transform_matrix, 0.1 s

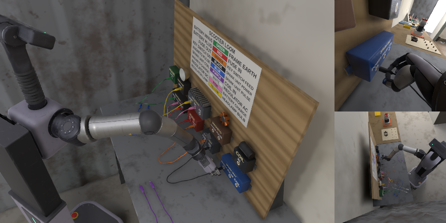R 418 -621 68, 45 -38 -80, -63 -78 1, 1, tips 13 28 91, 16 46 92, 5 37 53, -9 36 47. Base. Camera -340 -833 1062, 64 41 -65, 54 -84 0
matrix: 0.629 -0.631 0.455 0.418 -0.502 -0.776 -0.382 -0.621 0.594 0.012 -0.804 0.068; gripper: 0.001; thumb: 0.013 0.028 0.091; index: 0.016 0.046 0.092; middle: 0.005 0.037 0.053; ring: -0.009 0.036 0.047
base: 0.000 0.000 0.000

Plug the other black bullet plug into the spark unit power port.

matrix: 0.540 -0.625 0.564 0.422 -0.424 -0.781 -0.459 -0.622 0.727 0.009 -0.686 0.069; gripper: 0.000; thumb: 0.017 0.048 0.078; index: 0.020 0.027 0.076; ring: -0.009 0.036 0.046
